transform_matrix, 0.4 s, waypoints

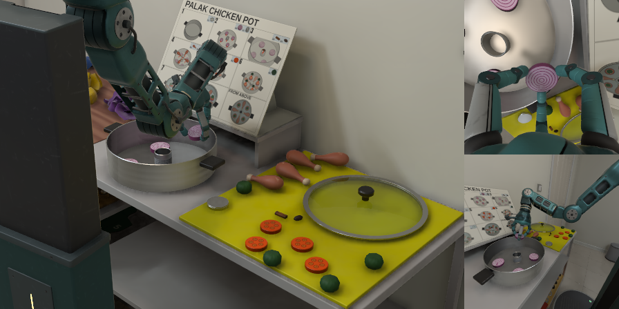R 552 106 119, 24 0 -97, 48 -87 12, 51, tips 0 -34 152, 30 17 152, -29 17 152. Base. Camera -947 -932 978, 76 47 -46, 53 -85 1
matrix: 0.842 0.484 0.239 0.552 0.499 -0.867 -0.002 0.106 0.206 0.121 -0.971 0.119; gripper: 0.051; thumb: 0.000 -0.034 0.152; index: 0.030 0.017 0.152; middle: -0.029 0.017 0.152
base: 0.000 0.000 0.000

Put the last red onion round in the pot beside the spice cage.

matrix: 0.766 0.587 0.263 0.561 0.608 -0.794 0.002 0.135 0.210 0.158 -0.965 0.120; gripper: 0.037; thumb: 0.000 -0.029 0.150; index: 0.022 0.011 0.149; middle: -0.022 0.013 0.149
